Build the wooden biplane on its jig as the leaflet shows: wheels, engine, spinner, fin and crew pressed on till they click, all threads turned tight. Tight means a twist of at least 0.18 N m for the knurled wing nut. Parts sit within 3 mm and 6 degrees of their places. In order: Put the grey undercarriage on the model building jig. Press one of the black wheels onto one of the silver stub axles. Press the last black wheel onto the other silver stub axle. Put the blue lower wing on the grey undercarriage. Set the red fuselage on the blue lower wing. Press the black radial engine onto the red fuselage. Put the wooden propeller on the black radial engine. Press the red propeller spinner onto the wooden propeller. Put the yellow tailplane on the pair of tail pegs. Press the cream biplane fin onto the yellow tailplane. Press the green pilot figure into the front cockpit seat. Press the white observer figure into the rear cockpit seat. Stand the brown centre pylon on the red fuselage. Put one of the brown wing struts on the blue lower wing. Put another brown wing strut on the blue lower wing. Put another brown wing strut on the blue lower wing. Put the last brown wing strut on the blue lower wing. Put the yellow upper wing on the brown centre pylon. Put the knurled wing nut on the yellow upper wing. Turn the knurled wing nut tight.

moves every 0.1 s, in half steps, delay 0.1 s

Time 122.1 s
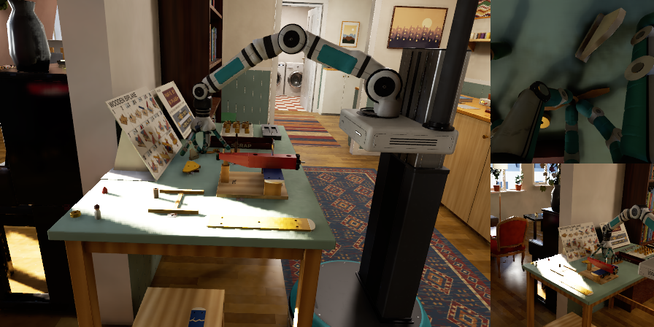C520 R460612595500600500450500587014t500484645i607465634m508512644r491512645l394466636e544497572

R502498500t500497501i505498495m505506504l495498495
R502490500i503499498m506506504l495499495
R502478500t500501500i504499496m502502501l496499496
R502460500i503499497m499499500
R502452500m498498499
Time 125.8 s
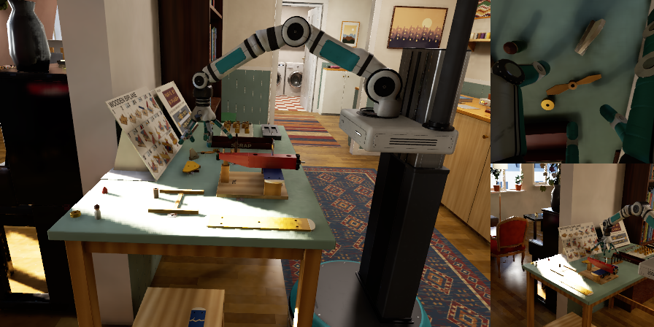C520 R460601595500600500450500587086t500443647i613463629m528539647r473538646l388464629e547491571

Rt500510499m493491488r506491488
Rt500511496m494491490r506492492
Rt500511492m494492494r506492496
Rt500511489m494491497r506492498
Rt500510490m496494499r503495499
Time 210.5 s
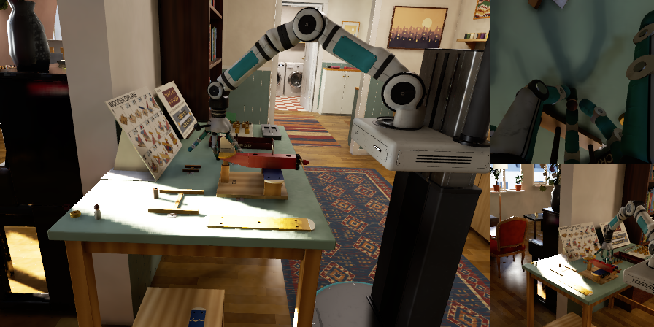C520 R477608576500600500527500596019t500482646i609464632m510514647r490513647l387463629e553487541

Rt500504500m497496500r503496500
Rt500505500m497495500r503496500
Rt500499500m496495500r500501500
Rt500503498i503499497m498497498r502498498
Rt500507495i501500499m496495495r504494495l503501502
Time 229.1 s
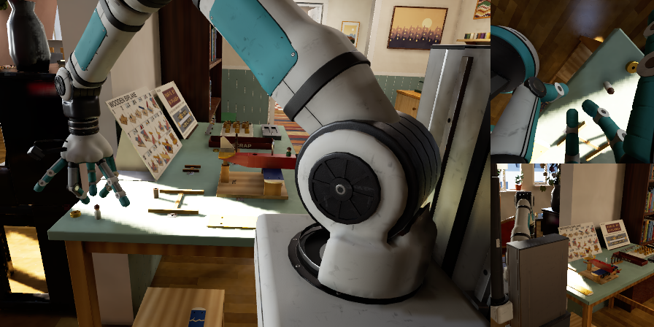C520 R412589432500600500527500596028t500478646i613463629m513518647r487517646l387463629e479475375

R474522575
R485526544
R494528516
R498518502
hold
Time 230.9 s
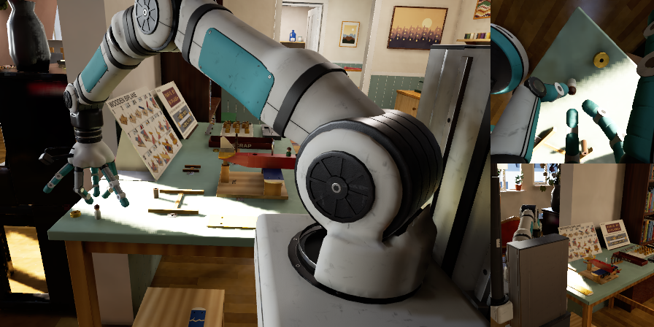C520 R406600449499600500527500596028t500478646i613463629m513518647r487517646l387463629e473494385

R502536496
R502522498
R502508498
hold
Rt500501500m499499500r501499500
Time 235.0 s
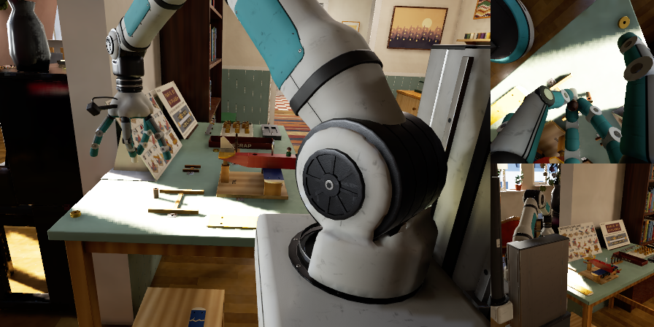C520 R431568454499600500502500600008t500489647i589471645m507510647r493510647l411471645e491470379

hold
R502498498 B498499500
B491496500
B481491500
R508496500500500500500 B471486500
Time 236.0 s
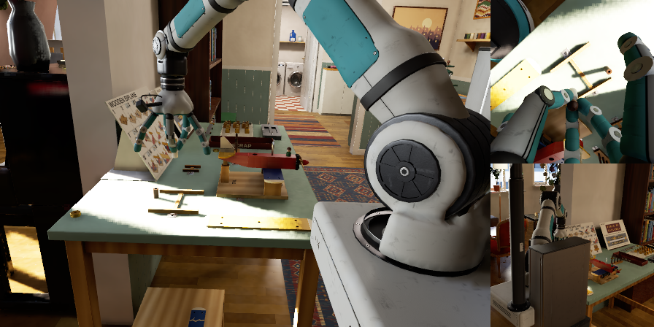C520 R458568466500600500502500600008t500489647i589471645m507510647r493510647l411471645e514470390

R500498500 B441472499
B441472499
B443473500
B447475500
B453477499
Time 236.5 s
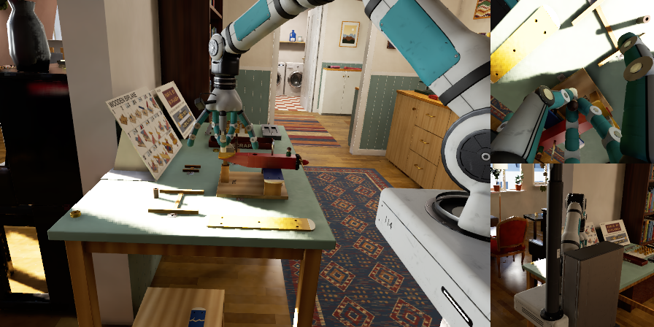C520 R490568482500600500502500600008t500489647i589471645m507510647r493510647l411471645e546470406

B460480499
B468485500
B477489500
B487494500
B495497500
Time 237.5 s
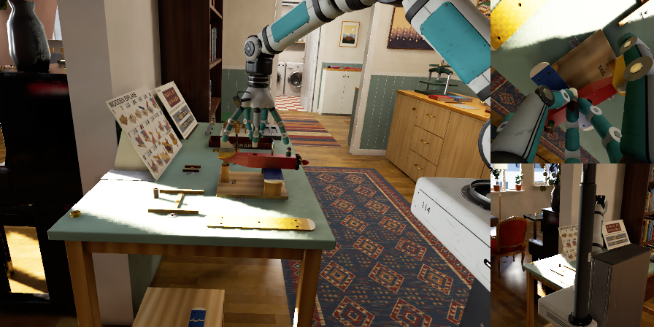C520 R511568497500600500502500600008t500489647i589471645m507510647r493510647l411471645e569470421

B483461500
B482456499
B480453499
B479450500
B479449500
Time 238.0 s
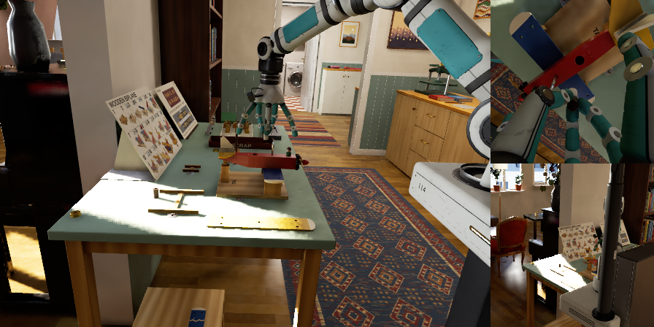C520 R521568520500600500502500600008t500489647i589471645m507510647r493510647l411471645e579470443

B478448500
B478449500
B480452500
B481456500
B483459500
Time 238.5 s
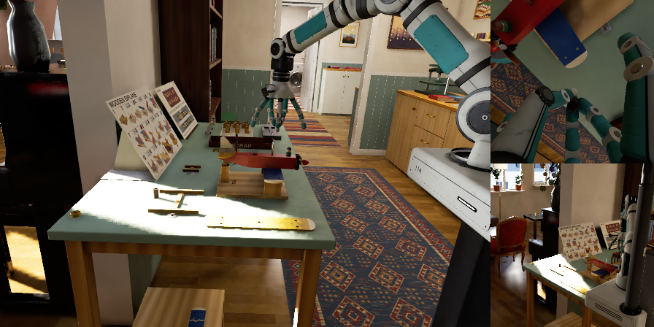C520 R533568548500600499502501600008t500489647i589471645m507510647r493510647l411471645e591470470

B485464500
B488471499
B490478499
B493485500
B497492500
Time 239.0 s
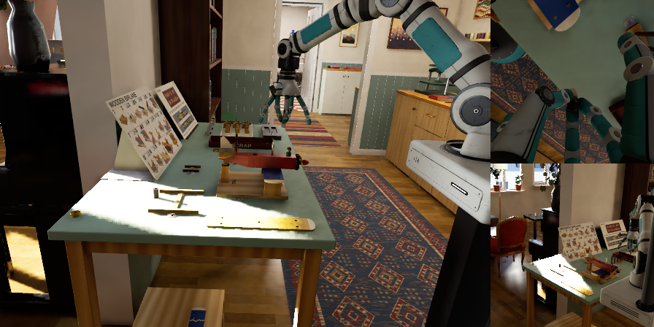C520 R541568564500600500502501600008t500489647i589471645m507510647r493510647l411471645e599470488

B501495500
B504490500
B507479500
B510468500
B514459500
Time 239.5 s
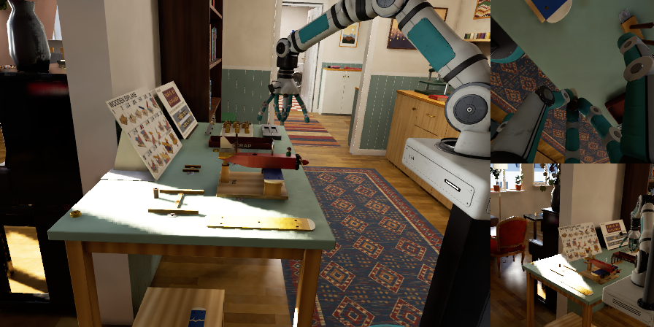C520 R539568571500600500502500600008t500489647i589471645m507510647r493510647l411471645e598470495

B516452500
B518446500
B520442500
B521439500
B521437500
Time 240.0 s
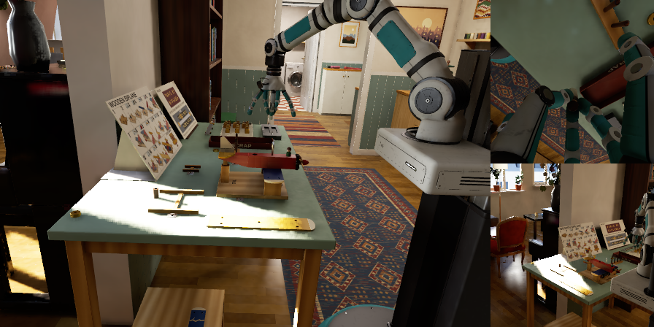C520 R530568600500600500502500600008t500489647i589471645m507510647r493510647l411471645e590470522

B521438500
B520441500
B518446500
B516452500
B514459500
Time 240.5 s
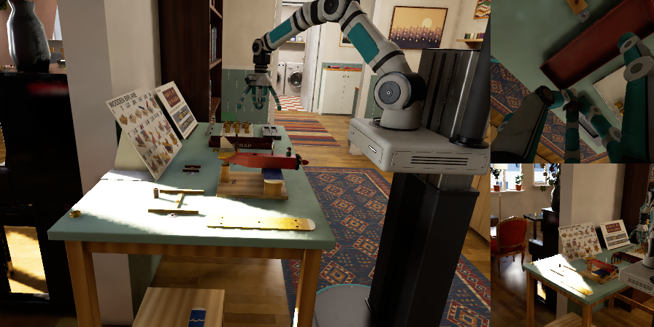C520 R519569632500600499502501600008t500489647i589471645m507510647r493510647l411471645e579470554

B511468500
B508478500
B504488500
hold
hold
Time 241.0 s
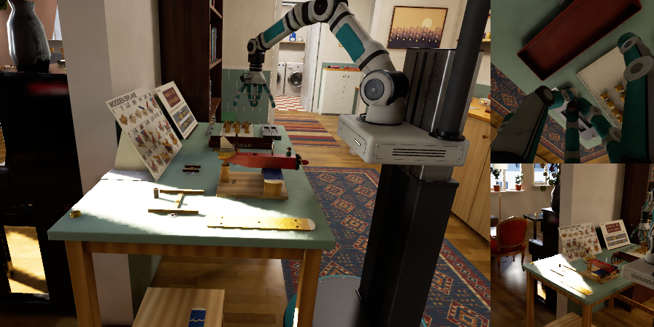C520 R515568645500600500502500600008t500489647i589471645m507510647r493510647l411471645e574470570

hold
Rm492492494r507491494
hold
hold
hold
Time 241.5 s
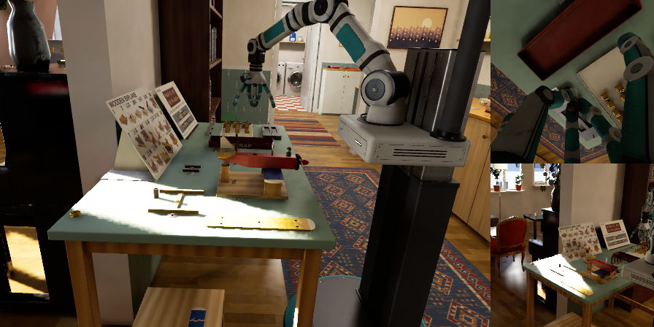C520 R515568645500600500502500600008t500489647i589471645m507510647r493510647l411471645e574470570

hold
R501492484
R501488464
R500478434
R499470410
R498464394
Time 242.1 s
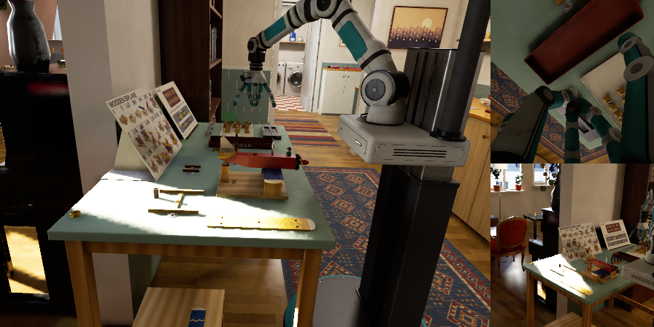C520 R515566638500600500502500600008t500489647i589471645m507510647r493510647l411471645e575465565

R498466386500500502500
R498470382
R498474382
R498478382
R498482380500500500500
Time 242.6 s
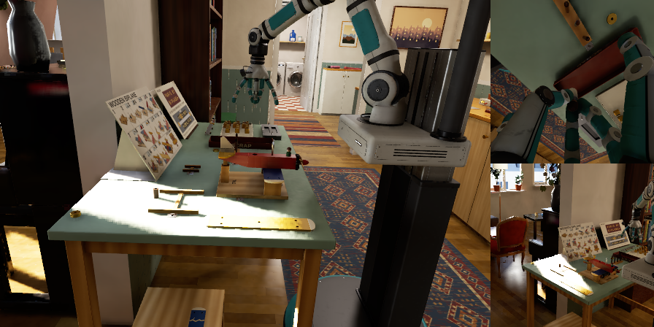C520 R514558607499600501502499600008t500489647i589471645m507510647r493510647l411471645e584452546

R498488380
R498492380
R496496382
R496498382498498502500
R498498382
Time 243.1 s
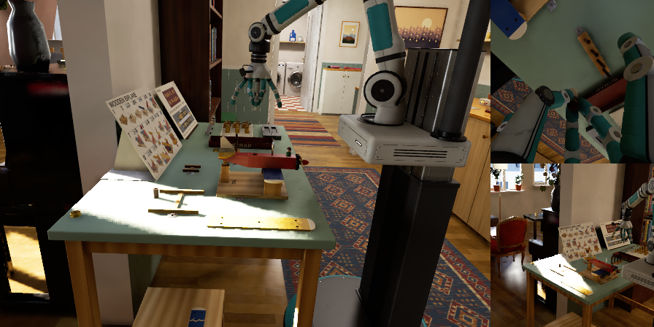C520 R513556575499600502502498600008t500489647i589471645m507510647r493510647l411471645e593446531

R498498380
R496498380500500500500
R496500382
R496504384
R496512388498500502500
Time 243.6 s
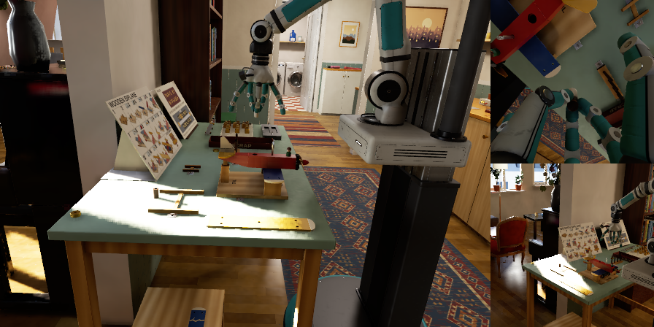C520 R513556542498600503502497600008t500489647i589471645m507510647r493510647l411471645e601444522

R497536398
R497558410
R496572428
R496572448
R499558472
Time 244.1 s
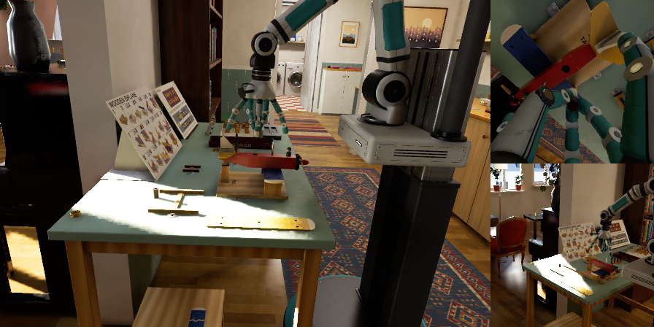C520 R512567515497600503502497600008t500489647i589471645m507510647r493510647l411471645e596445519

R500540490
R502520500
hold
Rt499511494m493491494r509491494
hold
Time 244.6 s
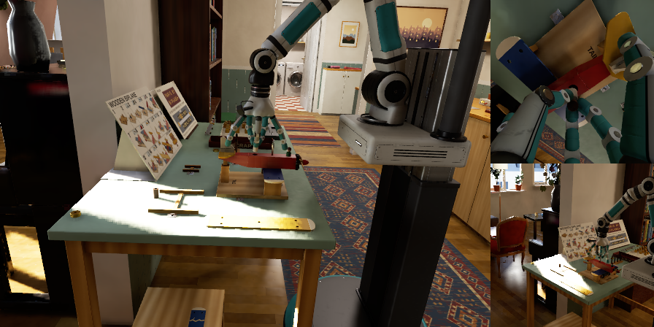C520 R512577511497600502502498600008t500489647i589471645m507510647r493510647l411471645e589446518

hold
hold
R502500504
R502500506
hold
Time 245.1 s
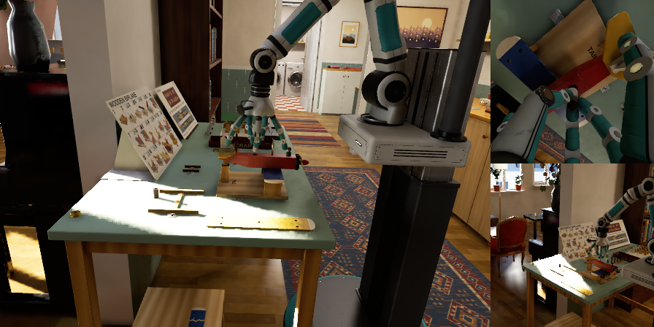C520 R512577511497600502502498600008t500489647i589471645m508510647r493510647l411471645e589446518

hold
hold
R502504502
R500510504498500500500
R500510504
R502508502
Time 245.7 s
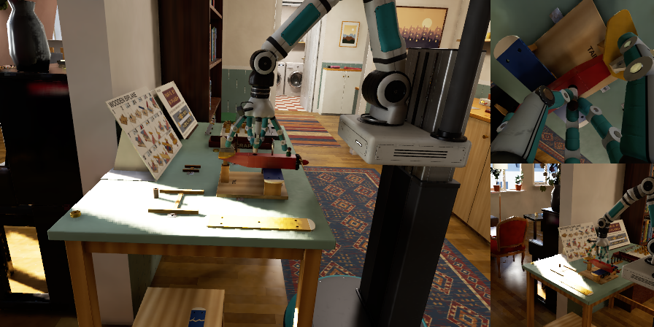C520 R512578512497600501502499600008t500489647i589471645m508510647r493510647l411471645e588447518

R502508502
R502506502
R502502502
R502500502
hold
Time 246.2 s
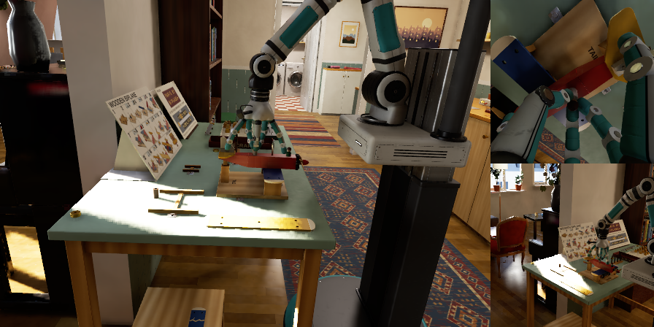C520 R512580512497600501502499600008t500489647i589471645m508510647r493510647l411471645e586447518

hold
R502506502
R502514502
R502512502
R502506502
R502506502
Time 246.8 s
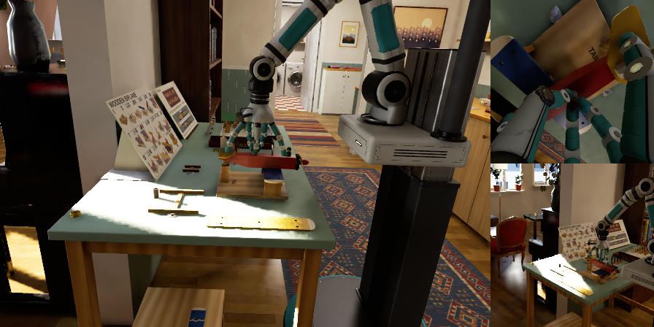C520 R512582512497600501502499600008t500489647i589471645m508510647r494510647l411471645e585448518

R502506502
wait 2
R502504502
R502500502
R502496502
R502492502
R502492502
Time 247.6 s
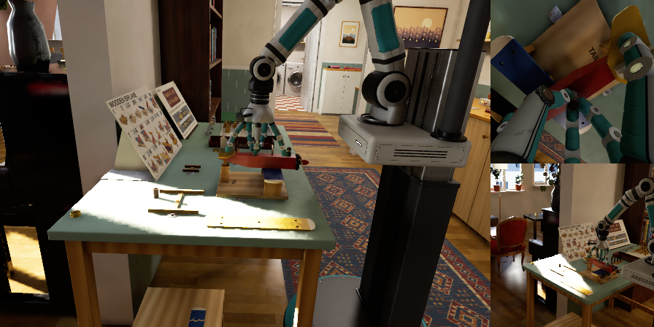C520 R512582512497600501502499600008t500488647i589471645m508510647r494510647l411471645e585448518

Rt499511493m492492494r507491493
hold
R500496502
Rt499514491i501500500m491490492r509488491l499500499
R502500502t499523484i503499499m486483486r514482484l497499498
R502502502t499521486i502499499m487484488r513483487l498499499
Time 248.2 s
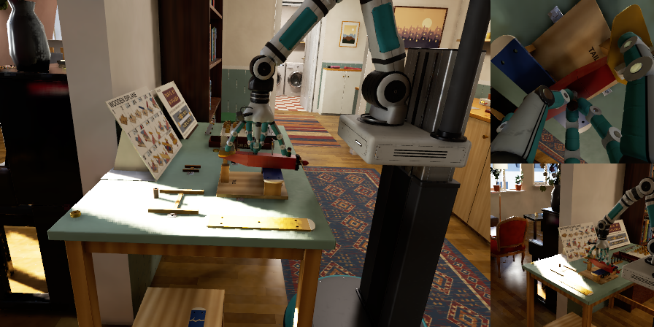C520 R512582512497600501502499600007t500489646i590471645m507510647r493509647l410471645e585448518

R502502502t500507496i499500500m496495496r504494496l500500501
Rt500499500m500501500r500501500l502501501
Rt500499500m501501500r499501500
Rt500499500m500501500r499501500
Rt500499500m500501500r499501500
Rt500497500i501500500m502503500r498503500l498499499
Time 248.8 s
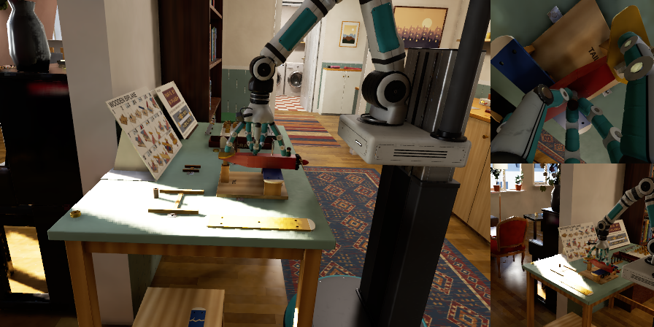C520 R511582512497600501502499600011t500487647i590471644m509511647r492511647l411471645e585448518

Rt500493500i509497496m504506500r496506500l491497495
Rt500491500i515495491m505507500r495507500l484495491
Rt500494500i515495490m503505500r496505500l484495490
Rt500498500i512496491l488496491
Ri509497493l492497493
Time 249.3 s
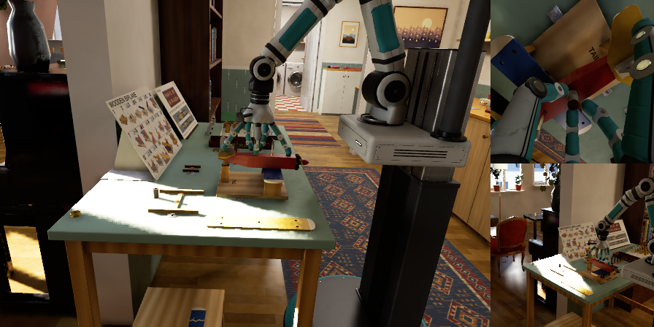C520 R512582512497600501502499600028t500478647i604466636m513518647r487517647l395466636e585448518

R502496502i506498495l494498495
R502482502i504499497
R502468502l498499498
R502460502
R504460502
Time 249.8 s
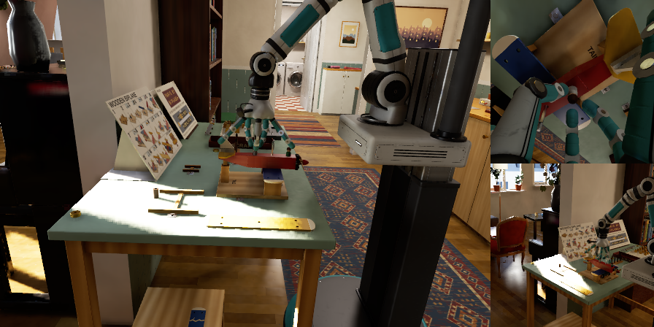C520 R512578512497600501502499600029t500478647i613463629m513518647r487518647l388463630e588447518

R504476502l498500498
hold
R500498500l497499497
hold
R500496502500498500500
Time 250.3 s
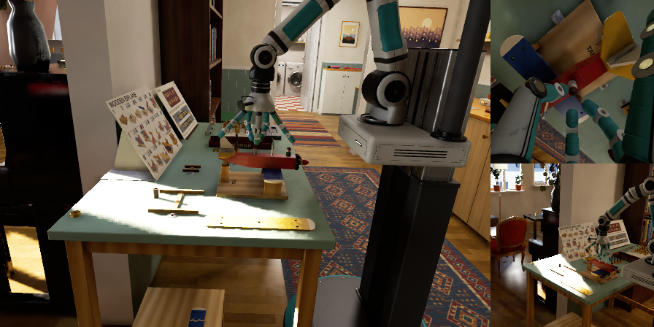C520 R512574512497600501502499600029t500478647i613463629m513518647r487518647l389464631e591446518

R492488498500492500500
R476478493500484500500
R445468482500468498500
R419464473500452498500
R399476465500442498500
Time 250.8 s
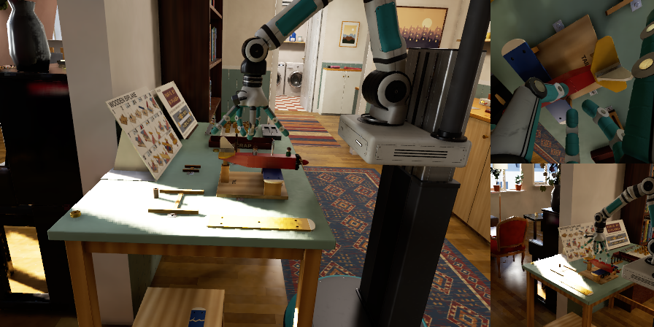C520 R503568509498600501483499599029t500478647i613463629m513518647r487518647l388464630e588447517

R391490462500436500500
R387498460500432500500
R387500460500432500500
R389508462500432500500
R391520464500434500500
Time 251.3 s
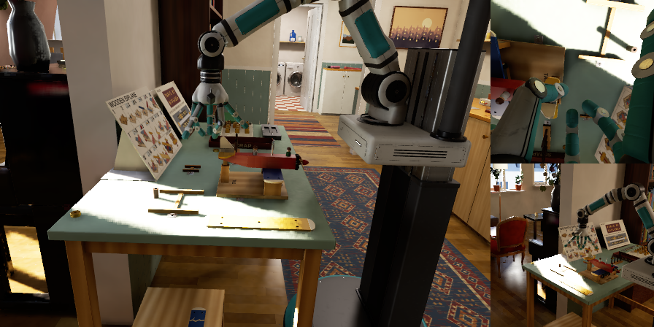C520 R472567497500600501429499570029t500478647i613463629m513518647r487518647l388464630e565457512

R397540463500438500500
R403556465498442502500
R413572469498446502500
R421580475498452502500
R435580478500460502500
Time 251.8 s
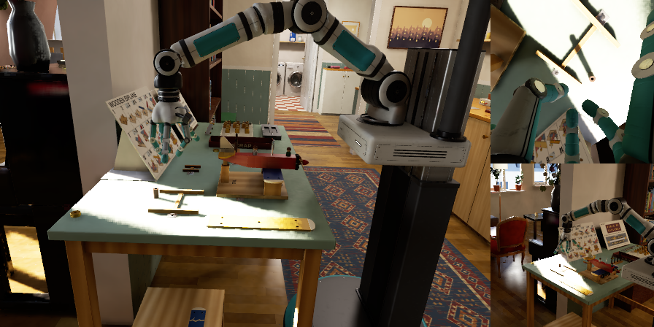C520 R446582487501600500402501521029t500478647i613463629m513518647r487518647l388464630e541481506

R447574484500468502500
R470558491498482502500
R490540496498492502500
R500516500
hold
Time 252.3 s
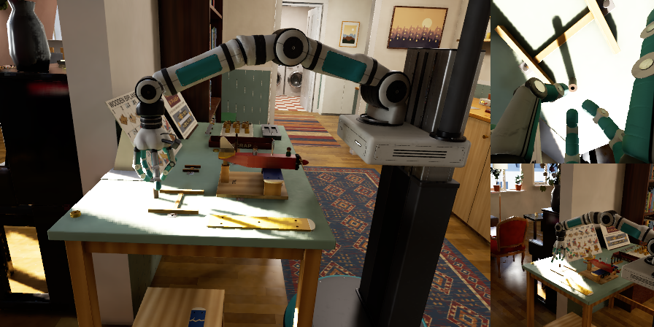C520 R436598483501600500400501501029t500478647i613463629m513518647r487518647l388464630e531503503

R502498502500502502500
hold
hold
R502508502
R502522502
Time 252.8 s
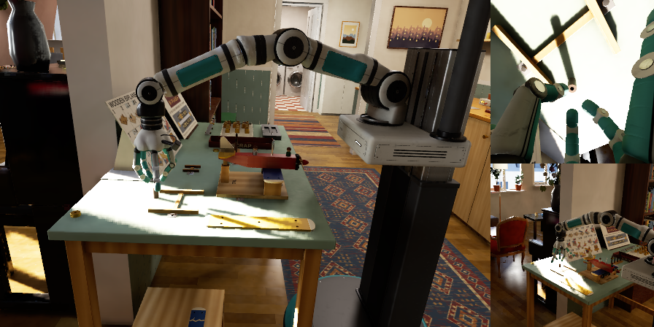C520 R435598483500600500400500502029t500478647i613463629m513518647r487518647l388464630e531503503

R504536502
R504542502
R502534502
R502522502
R502508502
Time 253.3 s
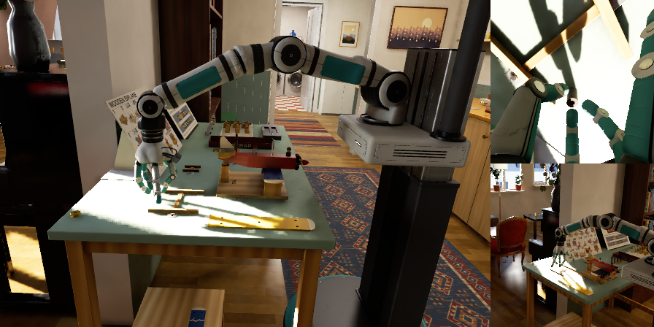C520 R436608483500600500400500502029t500478647i613463629m513518647r487518647l388464630e529508503

hold
hold
Rt500504500m497496500r502497500l499500499
Rt500506500m497495500r503496500
Rt500506500m496495500r503496500
Rt500506499m496494499r504495499
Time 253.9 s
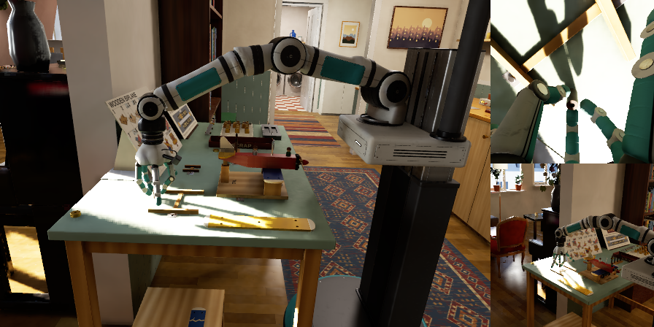C520 R436609483500600500400500502021t500482647i613463629m511515647r489515647l389464631e529509503

Rt500506499m496495499r504495499
Rt500505500m496495499r503496500
Rt500501500m499498499r500499500
Rt500504497i499500501m497496497r502497498l499499499
Rt500508495i496501504m496494496r504495496l502501502
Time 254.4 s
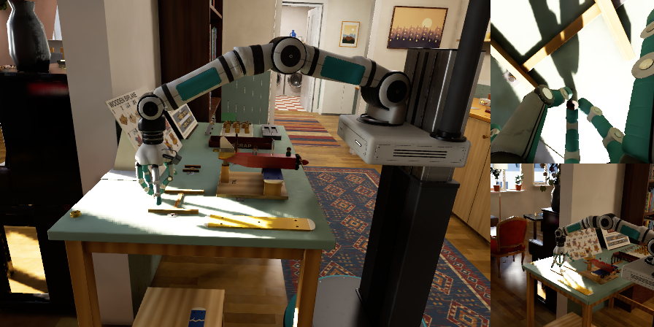C520 R436609483500600500400500502013t500486648i613463629m508512648r491512647l389464631e529509503

Ri493502506l506502505
Rt500507496i493502506r503496497l507503506
Ri494502505l507502505
R502494502i494502505l506502504
R502490502i494502504m497494496l506502504
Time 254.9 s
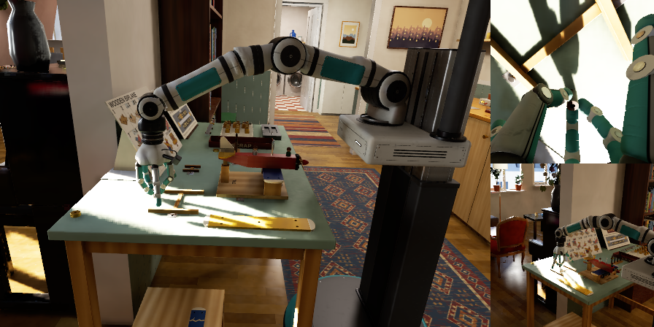C520 R436609483500600500400500502012t500487647i605466636m508512647r492511646l397467638e529509503

R502478502i496501503l507502504
R502466502l507502504
R502462502i497501502m497494497
R504468502i499501500l505502503
R504476502
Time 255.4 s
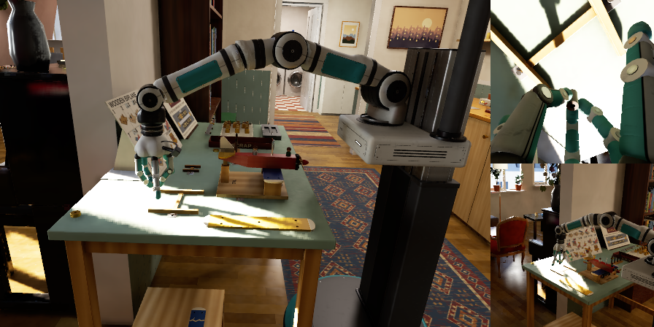C520 R436602483500600500400500502012t500486647i598468641m508512647r492511646l406470643e530506503

Ri499501501l503501501
Ri495502503
hold
Ri499500501r502496498l501500500
R508490504i499500500
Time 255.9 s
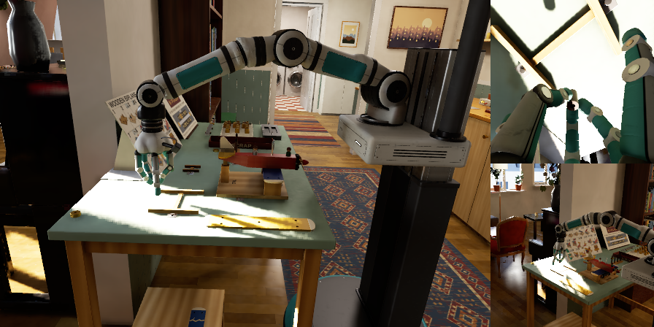C520 R436600483500600500400500502012t500486647i594470643m508511647r492511646l410471645e531504503

R518476505500498500500
R532450511i501499499
R553424516500496500500i498500501
R567404522498494500500
R573396524498494500500
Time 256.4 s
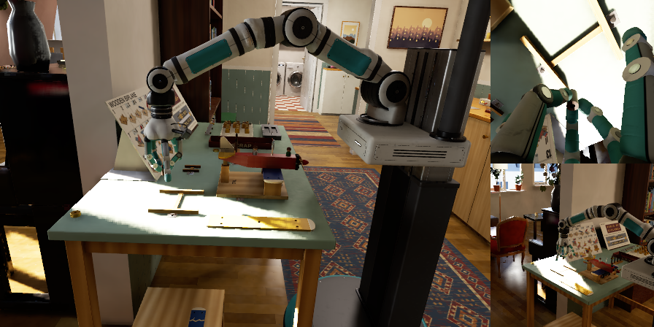C520 R444588486499600500400499499012t500487646i594469643m508511647r492511646l411471645e536490504

R579398525500494500500
R589408529500492498500
R601424533500492498500
R611444536500492498500
R619464538500490498500
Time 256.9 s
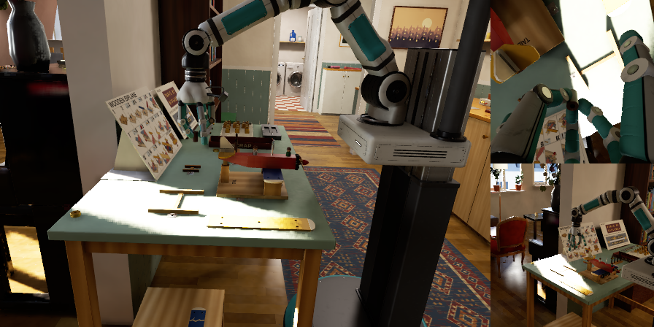C520 R468564493499600499400498492012t500487646i592470644m508511647r492511646l411471645e558463510

R623484540500490498500
R623494540500490498500
R625498540498488498500
R625498540498488498500
R625498540500490498500
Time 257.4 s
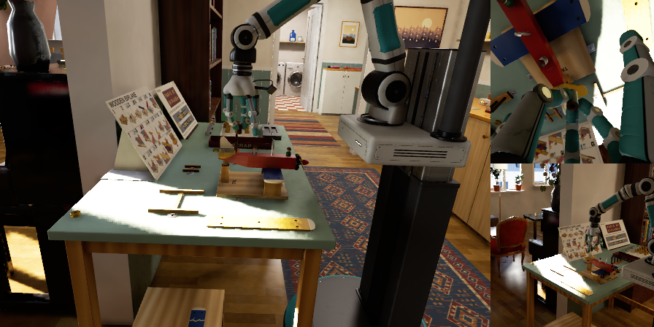C520 R501561504499600498402498482012t500487646i592470644m508511647r492511646l411471645e586447516

R611500536500492498500
R591506529500492498500
R563514520
R532524513
R512524506
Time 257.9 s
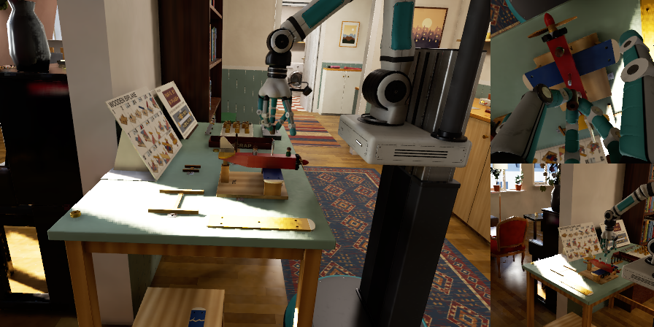C520 R525564511499600498403498476012t500487646i592470644m508511647r492511646l411471645e609443520

R504514502
R502502502500498500500
hold
hold
R498504502
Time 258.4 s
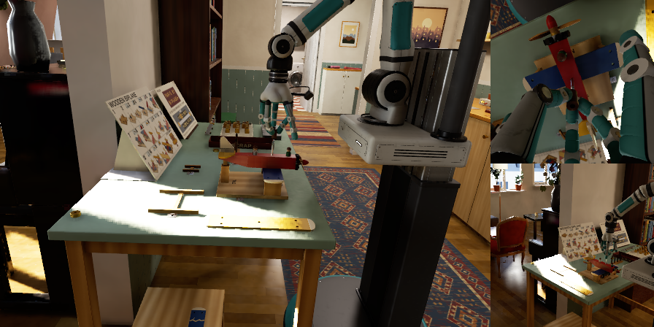C520 R526566512499600498403499475012t500487646i592470644m508511647r492511646l411471645e608443520

R498508500502500500500m498493497
R500510500
R500508502
R502508504
R502506502
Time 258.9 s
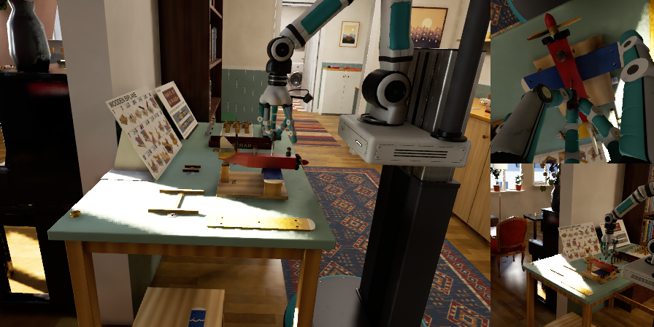C520 R525569511499600499403499475012t500486647i592470644m509511647r492511646l411471645e606443519

R502504502
hold
hold
hold
R502504502
R500508502
